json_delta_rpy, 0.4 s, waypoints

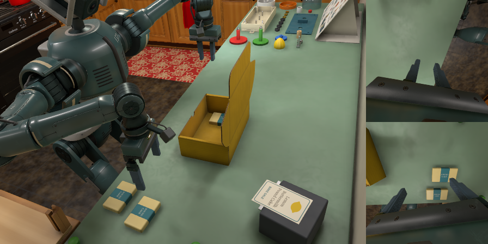R 435 -310 117, 1 0 -100, 19 -98 0, 110. L 365 267 137, 1 -1 -100, -100 -1 -1, 35. Base. Camera 817 -742 675, -41 68 -61, 90 43 -12

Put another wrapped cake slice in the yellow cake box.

{"right": {"position": {"x": -4.2, "y": -60.3, "z": -40.1}, "rotation": {"roll": 0.1, "pitch": 0.9, "yaw": -13.1}}, "left": {"position": {"x": 0.1, "y": 0.0, "z": -0.2}}, "base": {"forward": 0.1, "left": -0.1, "turn_left": 0.0}}
